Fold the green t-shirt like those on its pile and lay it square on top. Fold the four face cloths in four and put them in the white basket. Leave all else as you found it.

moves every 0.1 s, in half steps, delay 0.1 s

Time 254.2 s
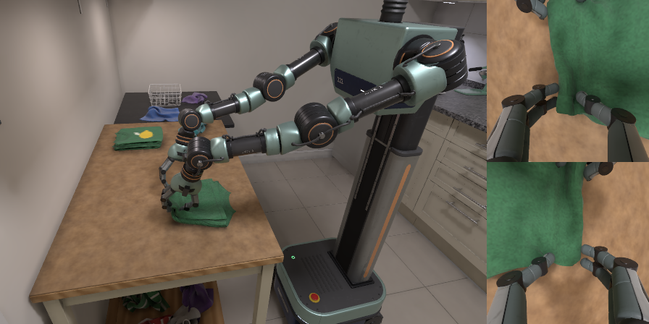C530 R445646461477592469413467463039t500471646i512528647m488527647e528568512 L454646428464592513593535511024t500521644i512479645m488480645e552569426

hold
hold
hold
R496496499496500505500 L494494498501500506500t500501501
R488492496496500509500 L486490495501500508500
R488478499 L489478495500500507500
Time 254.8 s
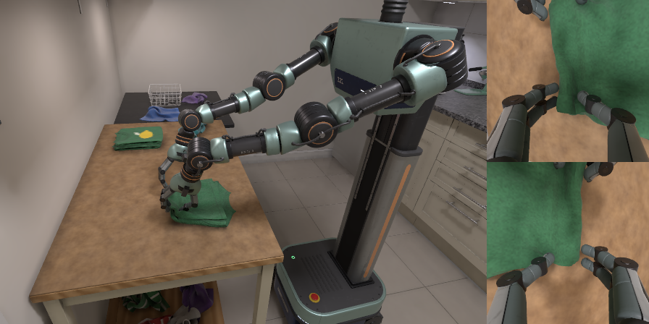C530 R444646461475591468414464464040t500471646i512528647m488528647e527567512 L452646428462591514592537511027t500523645i512478646m488479646e551569426

R496466499 L494464498499500502500
R506454502501500496500 L506456502499500494500
R516448505503498490500 L515446503500502490500t500505500i500494501m500493501
R525454513508498486500 L529456504502502484500
R530464520509498484500 L536464499502502484500
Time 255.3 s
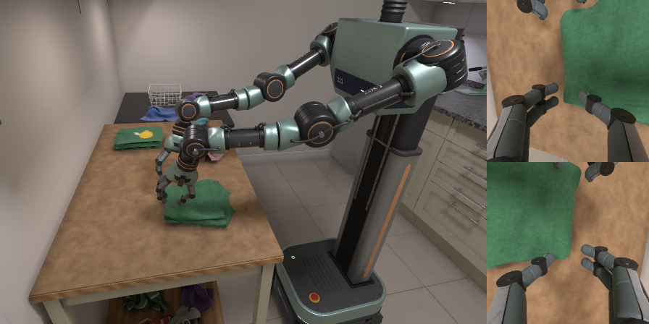C530 R443636461479593469413467463040t500471646i512528647m488528647e528568512 L452636427465593514594534511032t500526646i512476646m488477646e551569426

R530476530508496486500 L543476489501504486500i500497500
R529484538507496490500 L547484483499504487500
R527488544508498493500 L549488477498504489500m500499500
R523492547506498492500 L546492474500502490500
R520494547506498492500 L544494473499502492500
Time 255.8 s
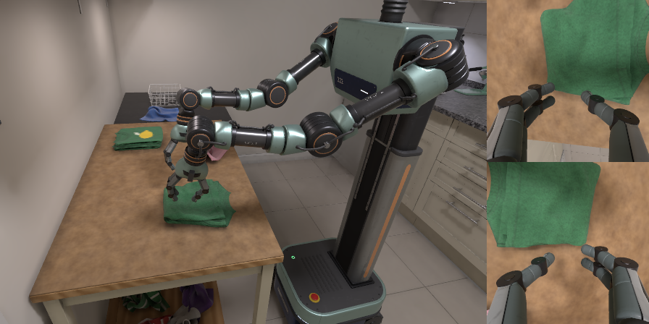C530 R451631470489596475411479459040t500471646i512528647m488528647e531575514 L464631423477596515597522508039t500529646i512472647m488473647e556576426

R519494549505498494500 L543494472499502492500
R518494550504498495500 L542496469500502493500
R519496549504498495500 L542496469500502493500
R517496547504498495500 L542496469499502494500
R516496549504498495500 L542496469499502494500
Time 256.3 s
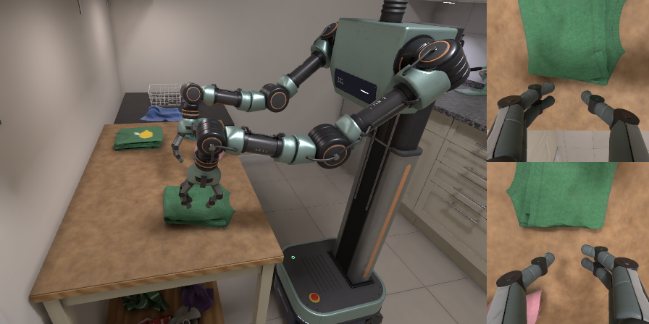C530 R455630484495598479411486456040t500471646i512528647m488528647e534581520 L475630415484598515599515506040t500529646i512472647m488472647e562582422

R517498547504498495500 L542498469499502494500
R516498546505498496500 L541498471499502494500
R513498539 L533498475499500494500
R510498527502500497500 L525498483
R506498512 L513498492
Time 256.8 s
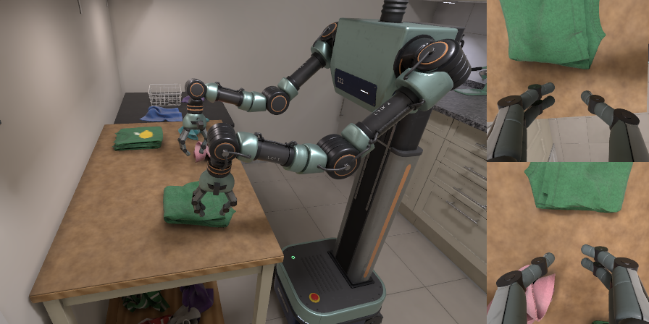C530 R459630496498598482411490455040t500471646i512528647m488528647e536586527 L485630407489598514599511505040t500529646i512472647m488472647e567588418

R504498505
hold
L502498501
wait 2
L500498500
L500500500
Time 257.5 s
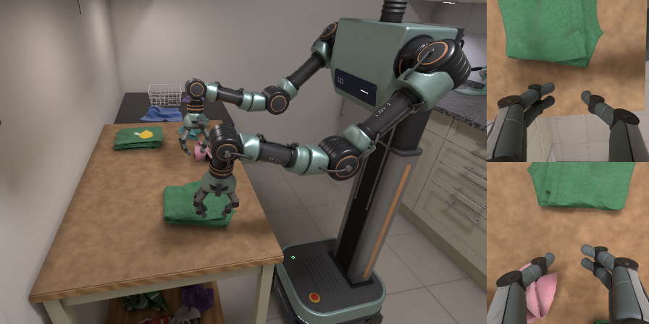C530 R459630497499598482411491455040t500471646i512528647m488528647e536586528 L486630406489598514599510505040t500529646i512472647m488472647e568588417

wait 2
L502498501
hold
R505498496 L501498506
R509498487 L501498513503500500500
R516500475497500500500 L502500524
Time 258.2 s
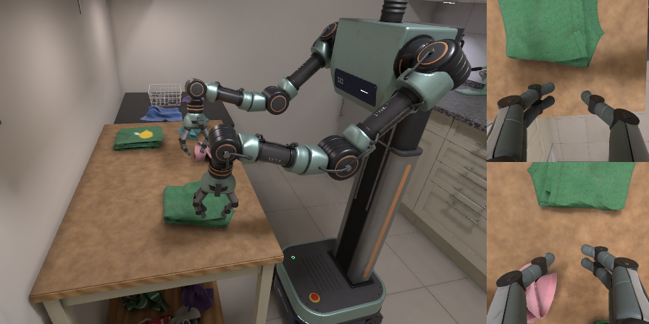C530 R459630496499598482411491455040t500471646i512528647m488528647e536586528 L485630407489598514599510505040t500529646i512472647m488472647e568588418

R523500465496502499500 L502502531504502501500
R525502459496502499500 L503504537506502502500
R526504457496502499500 L500508540506500502500
R526506457496502499500 L502512538504500501500
R525508459494502498500 L500512537507502500500
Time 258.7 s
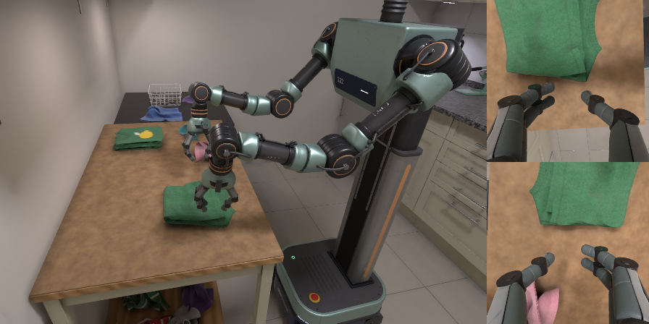C530 R465631486500598479411490456040t500471646i512528647m488528647e540588522 L485632415489598519599511505040t500529646i512472647m488472647e569589422

R526512462494504498500 L501514536507502500500
R527516460494504498500 L502518534507500500500
R524518463493502500500 L502522531506500502500
R524524463493502500500 L500526530506500502500
R521528468494504498500 L501528526506500502500
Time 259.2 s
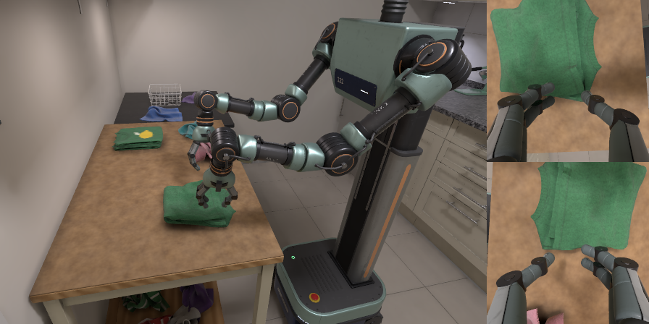C530 R471635475500596474409489459040t500471646i512528647m488528647e546590517 L485637425488596525599511505040t500529646i512472647m488472647e570590426

R518532471496502499500 L502530521
R517540477 L501534518
R512542484 L502536514
R510540490 L502534511
R506530495 L501524506
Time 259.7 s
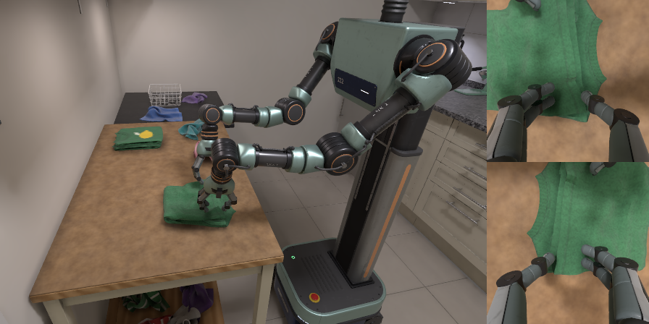C530 R476645468501596471409489461040t500471646i512528647m488528647e550592514 L485646431488595527599511505040t500529646i512472647m488472647e571591429

R504518498 L500514503
R503506500 L502504501
hold
hold
hold
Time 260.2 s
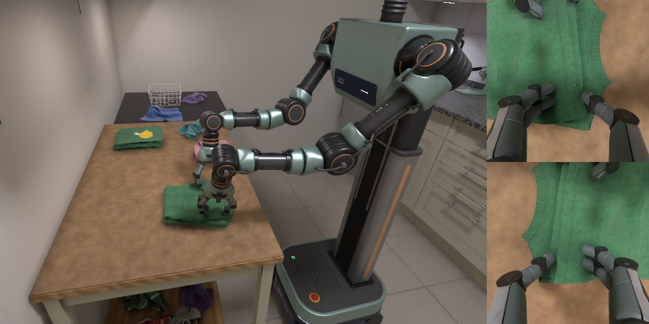C530 R476650467500596471409488461040t500471646i512528647m488528647e550592514 L485650431488595527599511505040t500529646i512472647m488472647e571591429

hold
hold
R502500501
hold
Rm500500499
Lm500499500
Rt500499499
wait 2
L502498501498500499500
R504500501501500498500m500500501 L502500501498500496500
R504500501504502495500t500500501 L504500501498500496500
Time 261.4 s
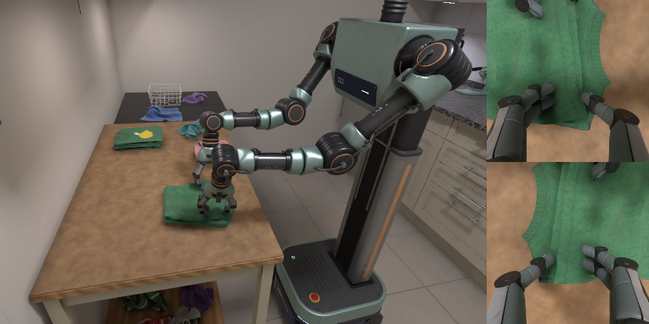C530 R476650467501596471409489461040t500471645i512528647m488528646e550592514 L485650432488596527599511505040t500529646i512472647m488472647e570591429

R504498501505502496500 L504500501498500496500
R507498500505500496500 L503500502498500493500
R509500501504500495500 L503500502498500493500m500501499
R506500502504500495500 L504500501496500495500
Rm500498500 L504500501498500496500
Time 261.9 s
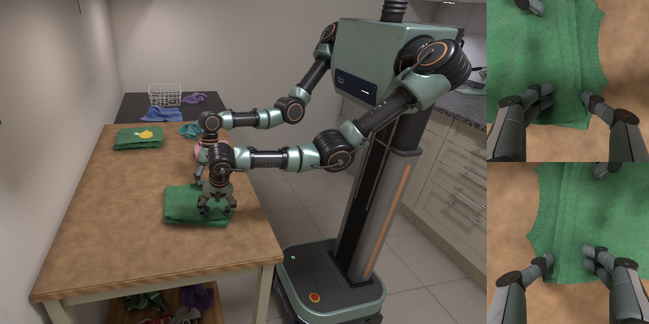C530 R477651467504597475408494461041t500471645i512528647m488529647e549591513 L485651432493597524600506505041t500529646i512472647m488470646e568589429

R504500501501500498500 Lm500502500
Lm500503500
Rm500497500
hold
Rm500496499 Lm500503501
Rt500504500i500496500m500494499 Lt500496500i500504500m500504501
Rt500505500i500495500 Lt500495500i500505500m500505500
Rt500505500m500495500 Lt500495500m500506500
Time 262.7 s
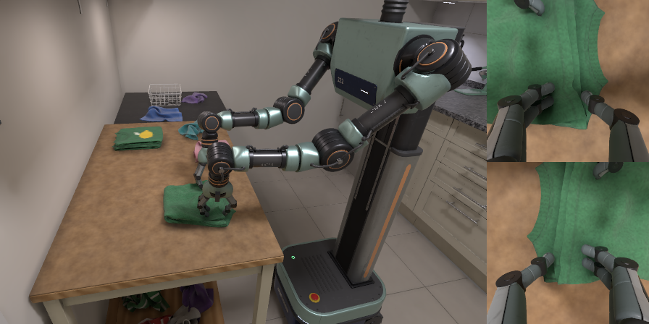C530 R478651467505597476408495461040t500471646i512528647m488529647e548590513 L485651432494597524600505505040t500528646i512473647m488471647e568589429

Rt500505500i500495500m500495500 Lt500495500i500505500
Rt500505500i500495500m500495500 Lt500495500i500505500m500506500
Rt500505500i500495500m500494500 Lt500495500i500505500m500506500
Rt500505500i500495500 Lt500495500i500505500m500506500
Rt500505500i500495500m500494500 Lt500495500i500505500m500506499
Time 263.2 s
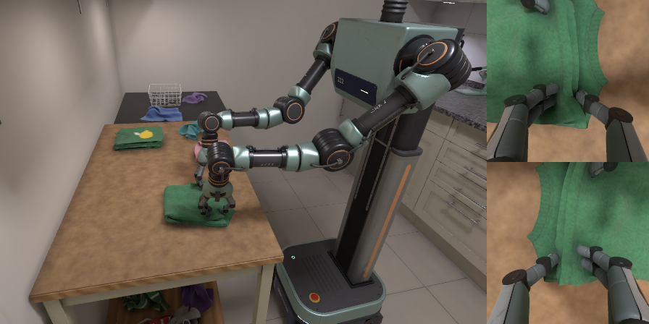C530 R478651467505597476408495461027t500479646i512520647m488526647e548590513 L485651431494597524600505505026t500520646i512480647m488474647e568589429

Rt500505500i500495500m500493499 Lt500495500i500505500m500507499
Rt500505500i500495500 Lt500495500i500505500
Rt500505500i500495500m500493499 Lt500495500i500505500m500506500
Rt500505500i500495500 Lt500495500i500505500m500506500
Rt500505500i500494500m500494500 Lt500495500i500505500
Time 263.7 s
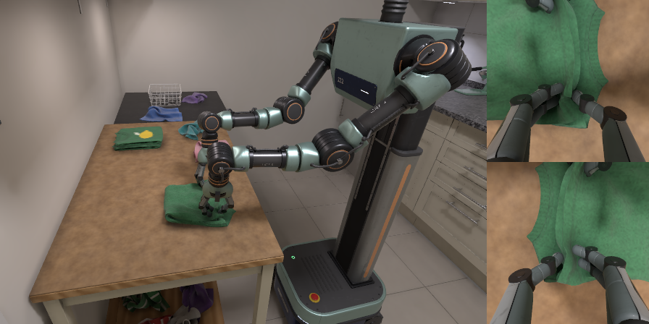C530 R478651467505597475408495461015t500486646i512514647m488523647e548590513 L485651431494597524600505505014t500514646i512486647m488479647e568589429

Rt500505500i500494500m500494500 Lt500494500i500506500m500507500
Rt500506500i500494500m500493500 Lt500494499i500506499m500507499
R503502502t500506499i500493499m500498499 Lt500494499i500507499m500504499
Rt500507499i500492499 Lt500494499i500507499m500502499
Rt500507499i500492499 Lt500499499i500507499
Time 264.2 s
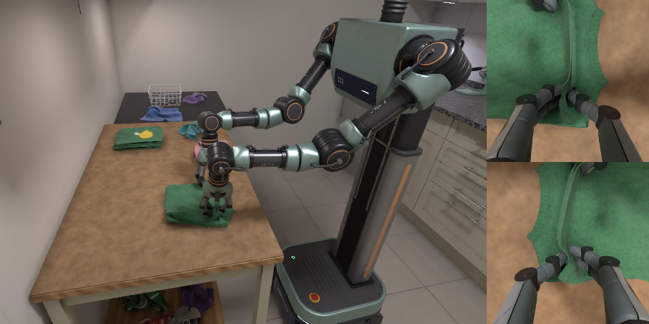C530 R478650467505597475408495461007t500491647i512510648m488520648e548590513 L485651431494597524600505505005t500508646i512491648m488482648e568589429

Rt500507497i500492497m500492498 Lt500494497i500506497m500506498
Rt500518490i500484492m500483495 Lt500483491i500514493m500515495
Rt500527483i500476487m500475491 Lt500474485i500521489m500522491
Rt500528482i500474486m500475490 Lt500472483i500523487m500523490
Rm500479491
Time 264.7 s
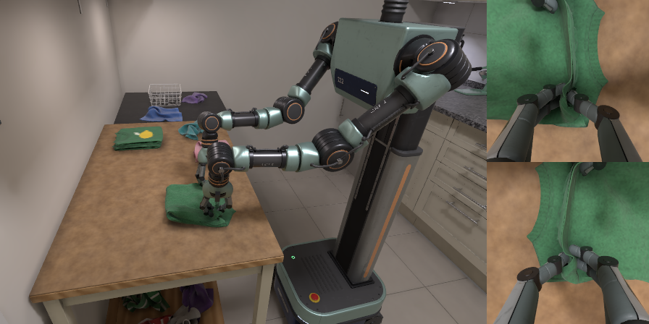C530 R478651467505597475408495461001t500494646i512509648m488516646e548590513 L485651432494597524600505505000t500506645i512492648m488486646e568589429

Lm500519492
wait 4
R499494502 L500494500499500502500
R494486501498502499500 L496486499499500504500
R487478501495504496500 L491478499497500508500
R484474498494502495500 L486472495497500510500
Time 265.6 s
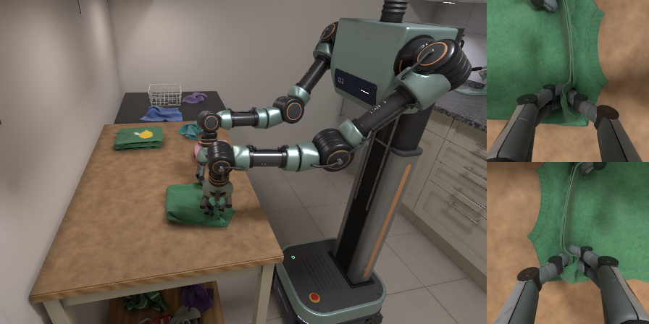C530 R477650467506597475408496462000t500495645i512509648m488513645e547590513 L485650431493597523600506505000t500505645i512491647m488488646e568589430

R484472498496502499500 L484472495499500509500
R482470497 L484472495498500506500
R482472497500500503500 L484472495t500475484
R481472496502500504500 L481472496499498502500
R479474495502502504500 L479474495499498502500
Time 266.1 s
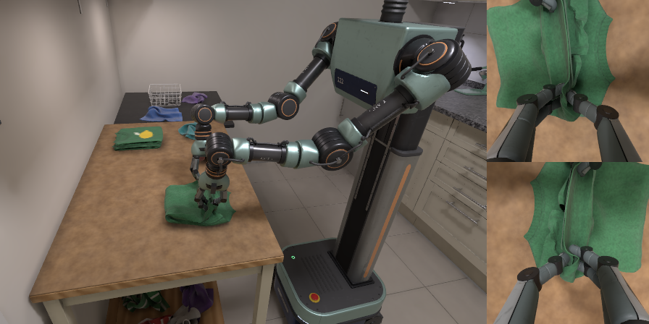C530 R472643466506596472407495463000t500495645i512510648m488512645e542586513 L480643430487597522599512504000t500505645i512492647m488488646e567588430

R479474495501502506500 L479474495498500503500
R479476495502500507500 L479476495
R479476495 L478476496499500502500
R479476495502500504500 L478478493
R478480496502502504500 L478480493499500502500
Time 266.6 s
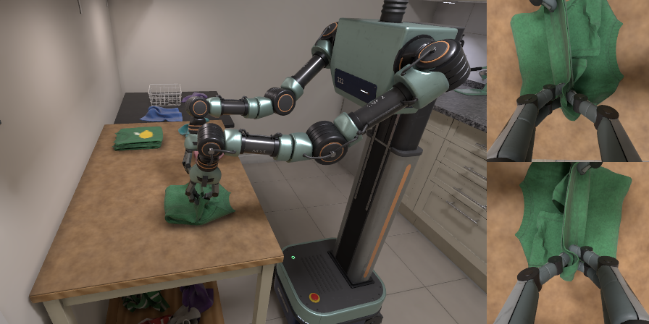C530 R465636465502597474407492464000t500495645i512510648m488512645e538581512 L473636429485597520599514505000t500505645i512492647m488488646e561582428

R481484496500502503500 L482484494
R487488498500500503500 L488486496
R496492499 L496492499
hold
hold
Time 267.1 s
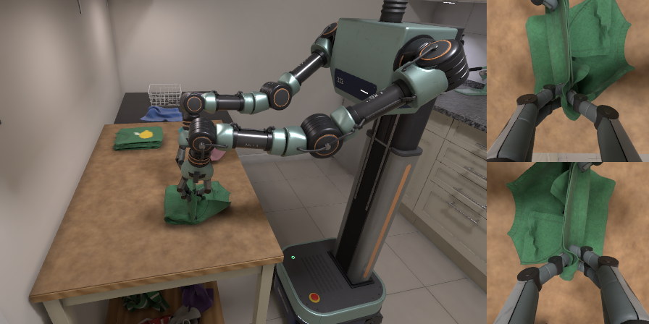C530 R461633463500597475407490464000t500495645i512510648m488512645e534576511 L468633427485597520599514505000t500505645i512492647m488488646e557577426

hold
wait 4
R508500503 L509500501
R516504505498500499500 L516504505
R524510508 L524510505
R527514507497500498500 L528512506
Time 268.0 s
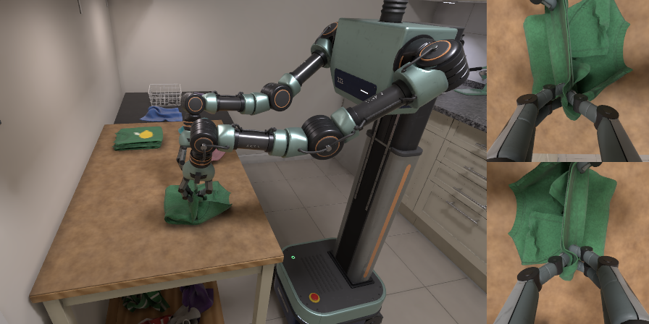C530 R462634464500597475407491464000t500495645i512510648m488512645e535578511 L470634428485597520599514505000t500505645i512492647m488488646e558579427

R528516506498498496500 L528516506500498500500
R527518507498498496500 L527518507500498497500
R527520507498500496500 L525520506
R524520508498500496500 L522518504501500498500
R522522507498500496500 L522520504
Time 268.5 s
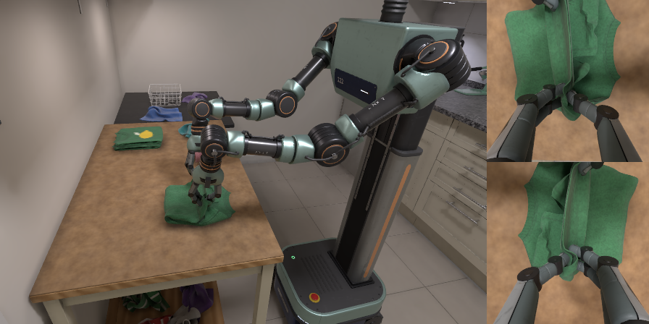C530 R469639465503596473407493463000t500495645i512510648m488512645e541584513 L477639429486597520599513506000t500505645i512492647m488488646e564585430

R522524507499500494500 L524522505501502498500
R521520505 L522522507502502497500
R519518504501498498500 L522522507504500495500
R516516502503498500500 L522522504502500494500
R513514502506498502500 L520522503501500491500
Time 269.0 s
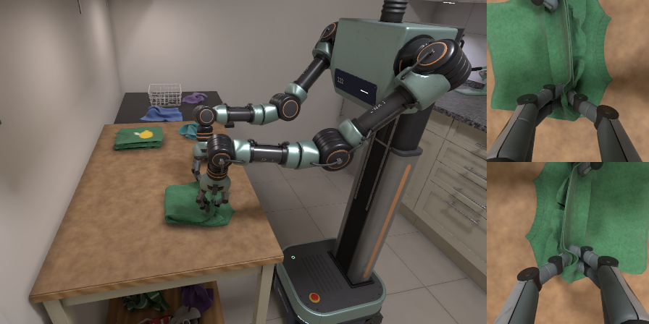C530 R474645467507596472407496463000t500495645i512510648m488512645e544588514 L482645431488597522599511505000t500505645i512492647m488488646e568589430

R512510501506498505500 L519520501501500491500
R508504499 L513512502502500494500
R504502501502500501500
L504500501
hold
